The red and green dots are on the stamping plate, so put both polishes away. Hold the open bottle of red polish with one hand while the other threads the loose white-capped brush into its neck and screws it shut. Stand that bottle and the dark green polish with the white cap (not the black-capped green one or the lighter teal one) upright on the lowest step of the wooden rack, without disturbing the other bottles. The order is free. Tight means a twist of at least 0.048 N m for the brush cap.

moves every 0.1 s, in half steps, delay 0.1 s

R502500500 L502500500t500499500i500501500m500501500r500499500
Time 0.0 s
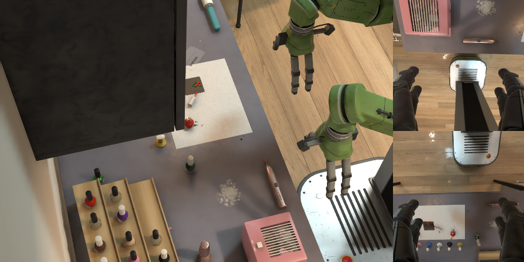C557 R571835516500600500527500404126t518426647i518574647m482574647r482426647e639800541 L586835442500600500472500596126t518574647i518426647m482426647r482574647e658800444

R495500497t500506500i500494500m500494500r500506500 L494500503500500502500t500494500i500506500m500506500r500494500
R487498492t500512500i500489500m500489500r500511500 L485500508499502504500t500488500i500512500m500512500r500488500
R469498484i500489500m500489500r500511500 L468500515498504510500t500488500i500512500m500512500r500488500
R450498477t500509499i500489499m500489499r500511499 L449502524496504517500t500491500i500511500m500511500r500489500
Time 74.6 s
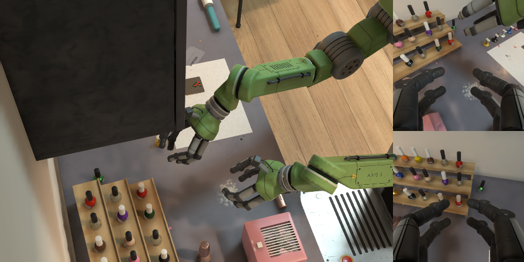C557 R495853460434565462450500587026t518479646i518521646m482522647r482478646e602829521 L534854438430567524532500595044t518530647i518470646m482470646r482530646e652824442

hold
hold
hold
hold
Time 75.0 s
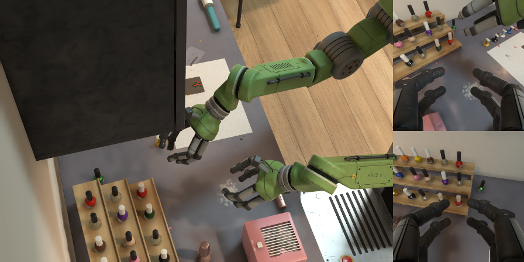C557 R495853460434565462450500587026t518479646i518521646m482522647r482478646e602829521 L534855438430567524532500595044t518530647i518470646m482470646r482530646e652824442

hold
hold
hold
hold
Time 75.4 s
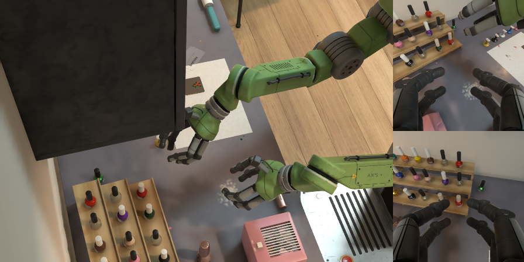C557 R495853460434565462450500587026t518479646i518521646m482522647r482478646e602829521 L534855438430567524532500595044t518530647i518470646m482470646r482530646e652824442

done
